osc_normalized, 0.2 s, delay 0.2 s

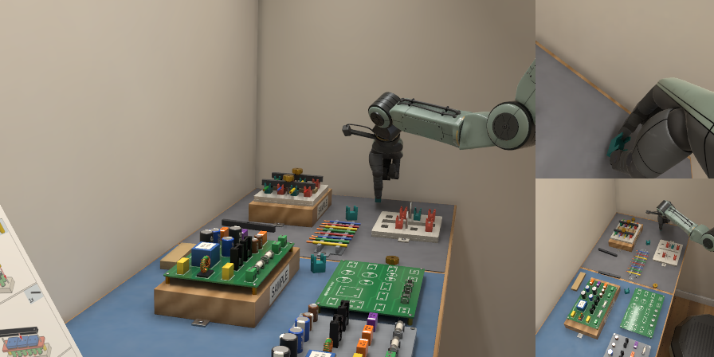R 578 -385 895, 0 0 -100, 5 -100 0, 7, tips 19 37 148, 22 74 150, 8 52 82, -13 48 73. Base. Camera 300 1483 1320, 29 -93 -21, -95 -31 2

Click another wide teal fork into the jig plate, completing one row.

[-0.045, 0.129, 0.042, 0.001, 0.002, -0.010, 1.00, 0.000, 0.000, 0.000, 0.000, 0.000, 0.000, 0.000, -0.001, -0.007, 0.000, 0.003, -0.010, 0.000, 0.000, 0.000]
